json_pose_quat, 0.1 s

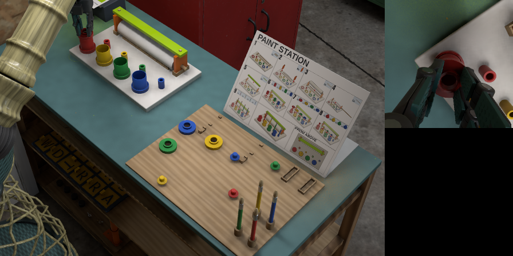R 651 275 118, 0 0 -100, 69 -73 0, 26. Base. Camera -153 -1259 1407, 44 51 -73, 76 -65 0
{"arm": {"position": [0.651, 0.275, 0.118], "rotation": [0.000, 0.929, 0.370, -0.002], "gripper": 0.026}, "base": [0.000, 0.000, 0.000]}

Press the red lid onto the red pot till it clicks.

{"arm": {"position": [0.651, 0.275, 0.108], "rotation": [0.000, 0.929, 0.370, -0.001], "gripper": 0.000}}
